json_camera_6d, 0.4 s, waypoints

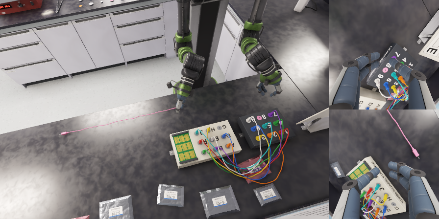R 71 -9 901, -14 67 73, 33 -66 67, 20, tips 0 -19 146, 12 17 147, -12 18 146. L 525 -84 913, 34 56 76, 67 42 -61, 21, tips 0 20 146, 12 -18 147, -12 -18 147. Base. Camera 920, -6 -51 -86
{"right": {"position": [0.071, -0.009, 0.901], "rotation": [-0.934, -0.334, 0.124, 0.326, -0.663, 0.674], "gripper": 0.020, "thumb": [0.000, -0.019, 0.146], "index": [0.012, 0.017, 0.147], "middle": [-0.012, 0.018, 0.146]}, "left": {"position": [0.525, -0.084, 0.913], "rotation": [0.660, -0.715, 0.231, 0.672, 0.424, -0.607], "gripper": 0.021, "thumb": [0.000, 0.020, 0.146], "index": [0.012, -0.018, 0.147], "middle": [-0.012, -0.018, 0.147]}, "base": [0.000, 0.000, 0.000]}

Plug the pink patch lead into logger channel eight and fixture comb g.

{"right": {"position": [0.029, -0.016, 0.930], "rotation": [-0.882, -0.268, -0.387, -0.031, -0.788, 0.615], "gripper": 0.020, "thumb": [0.000, -0.018, 0.146], "index": [0.012, 0.018, 0.147], "middle": [-0.012, 0.018, 0.147]}, "left": {"position": [0.544, -0.115, 0.953], "rotation": [0.711, -0.644, -0.281, 0.403, 0.701, -0.588], "gripper": 0.021, "thumb": [0.000, 0.020, 0.146], "index": [0.012, -0.018, 0.146], "middle": [-0.012, -0.018, 0.147]}, "base": [0.000, 0.000, 0.000]}
